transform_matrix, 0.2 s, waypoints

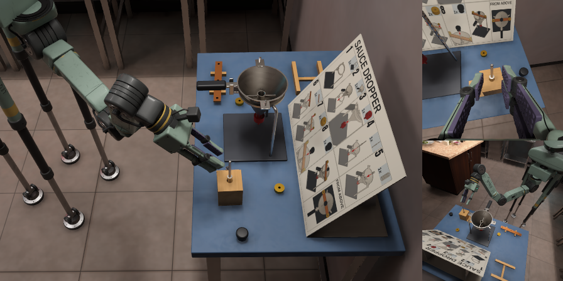R 896 -171 1043, 67 22 -71, 32 -95 1, 30. Base. Camera 1182 -679 1859, -30 53 -79, 88 47 -3
matrix: 0.668 0.324 0.670 0.896 0.233 -0.946 0.225 -0.171 0.707 0.006 -0.708 1.043; gripper: 0.030
base: 0.000 0.000 0.000

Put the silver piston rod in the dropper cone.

matrix: 0.663 0.324 0.675 0.908 0.226 -0.946 0.232 -0.167 0.714 -0.001 -0.700 1.030
